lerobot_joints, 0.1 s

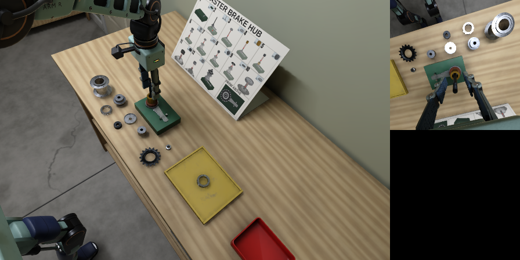R joints -12 47 11 77 -9 57 26, 592 190 968, -1 0 -100, 3 100 0, 48. Torso joints 412. Base. Camera 317 -296 1573, 40 37 -84, 77 -64 8
{"j1.pos": -11.8, "j2.pos": 46.7, "j3.pos": 11.0, "j4.pos": 77.2, "j5.pos": -9.2, "j6.pos": 57.4, "j7.pos": 25.9, "grip.pos": 35, "t1.pos": 412.4, "forward.pos": 0.0, "left.pos": 0.0, "turn_left.pos": 0.0}

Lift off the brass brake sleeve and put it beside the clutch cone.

{"j1.pos": -12.0, "j2.pos": 48.8, "j3.pos": 10.6, "j4.pos": 78.3, "j5.pos": -9.5, "j6.pos": 53.9, "j7.pos": 26.1, "grip.pos": 35, "t1.pos": 412.5, "forward.pos": 0.0, "left.pos": 0.0, "turn_left.pos": 0.0}
